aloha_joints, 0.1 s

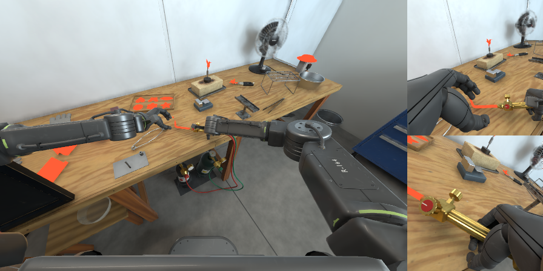R joints 76 17 -101 78 39 -63 100, 618 -22 812, 5 17 -98, 96 -28 0, 0, tips 4 17 102, 14 24 89, 4 24 78, -7 18 60, -16 22 67. L joints 97 62 -108 126 30 -45 114, 535 143 980, 26 -52 -81, -96 -20 -18, 35, tips 13 -16 104, 20 -64 105, 5 -63 105, -8 -34 56, -18 -33 50. Torso joints 692. Base. Head 0 49. Camera 133 1 1359, 66 0 -75, 0 -100 0
[1.685, 1.078, -1.887, 2.195, 0.516, -0.782, 1.992, 0.44, 0.013, -0.016, 0.104, 0.020, -0.064, 0.105, 0.005, -0.063, 0.105, -0.008, -0.034, 0.056, -0.018, -0.033, 0.050, 1.328, 0.302, -1.754, 1.370, 0.683, -1.094, 1.737, 0.00, 0.004, 0.017, 0.102, 0.014, 0.024, 0.089, 0.004, 0.024, 0.078, -0.007, 0.018, 0.060, -0.016, 0.022, 0.067, 0.692, 0.000, 0.000, 0.000, 0.001, 0.849]

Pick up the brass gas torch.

[1.685, 1.079, -1.887, 2.196, 0.515, -0.782, 1.992, 0.44, 0.013, -0.015, 0.104, 0.020, -0.064, 0.105, 0.005, -0.063, 0.105, -0.009, -0.034, 0.056, -0.018, -0.033, 0.051, 1.349, 0.233, -1.778, 1.306, 0.731, -1.188, 1.661, 0.00, 0.003, 0.017, 0.102, 0.012, 0.020, 0.084, 0.004, 0.023, 0.078, -0.007, 0.018, 0.053, -0.014, 0.024, 0.067, 0.692, 0.000, 0.000, 0.000, 0.002, 0.849]
